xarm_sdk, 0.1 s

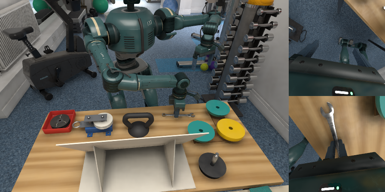R 460 34 14, 1 0 -100, 87 -50 1, 12. L 325 298 163, 1 0 -100, 0 -100 0, 110. Base. Camera 935 -423 655, -68 38 -63, 49 87 0
right.set_servo_cartesian([459.7, 33.7, 13.9, 179.5, -0.4, 60.2])
right.set_gripper_position(97)
left.set_servo_cartesian([324.6, 298.3, 163.0, 180.0, -0.6, 0.0])
left.set_gripper_position(850)
base.move(0.0, 0.0, 0.0)

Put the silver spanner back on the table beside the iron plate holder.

right.set_servo_cartesian([459.6, 33.7, 12.9, 179.5, -0.4, 60.2])
right.set_gripper_position(205)
